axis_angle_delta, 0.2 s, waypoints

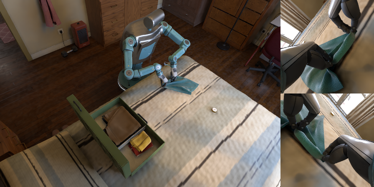R 561 -120 41, 0 0 -100, 99 13 0, 1, tips 14 37 124, 20 53 126, 4 52 125. L 565 19 37, 0 0 -100, -94 34 0, 0, tips 15 -38 125, 24 -50 126, 5 -52 124. Base. Camera 1229 -1156 1409, -42 45 -79, 66 75 7

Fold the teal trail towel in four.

right rotation: 0.53 -0.44 0.72 0.6; gripper: 0.0; thumb: 0.3 2.0 -0.8; index: 0.0 -1.4 -0.6; middle: 0.0 -0.7 -0.3
left position: 0.0 0.1 0.0; thumb: 0.0 -0.4 -0.3; index: -0.2 -0.2 -0.1; middle: 0.0 -0.7 0.0
base: 0.0 0.0 0.0
